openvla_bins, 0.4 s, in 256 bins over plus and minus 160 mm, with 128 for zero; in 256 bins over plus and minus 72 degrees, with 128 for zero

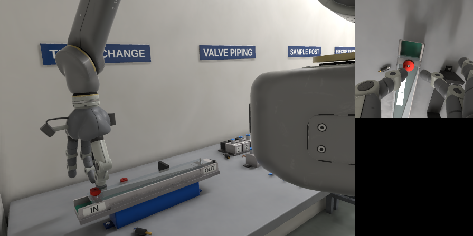R -200 146 594, 7 98 17, -64 -9 77, 24, tips 0 -25 175, 30 95 176, 0 22 177, -30 95 176. Base. Camera 361, -7 -98 -17

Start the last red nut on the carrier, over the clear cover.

128 118 190 126 92 122 57 128 126 129 128 144 118 128 130 129 128 145 117 128 128 128
